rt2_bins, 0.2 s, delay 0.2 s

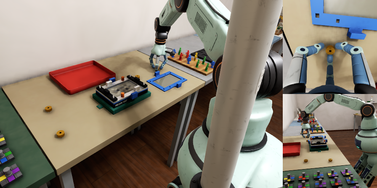R 526 -347 16, -2 0 -100, 42 91 -1, 34, tips 0 -25 147, 22 12 146, -21 13 146. Base. Camera -133 478 509, 57 -61 -55, -69 -72 8

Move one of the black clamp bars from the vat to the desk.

0 128 128 134 128 128 128 188 128 129 128 127 128 128 128 128 128 128 128 128
